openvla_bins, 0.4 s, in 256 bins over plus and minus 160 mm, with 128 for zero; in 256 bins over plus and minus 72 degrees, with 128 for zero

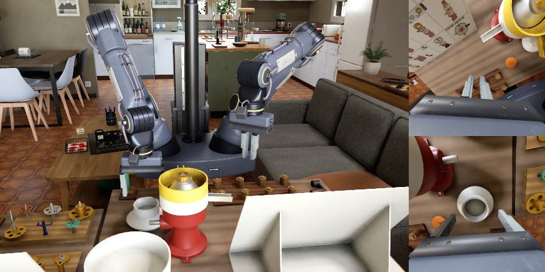R -180 165 998, -1 93 36, -100 1 -5, 100. L 125 50 936, 0 93 36, -87 -18 46, 14. Base. Camera 614, 0 -93 -36

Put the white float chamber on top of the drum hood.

131 134 131 128 127 128 231 172 142 145 128 119 125 32 128 128 128
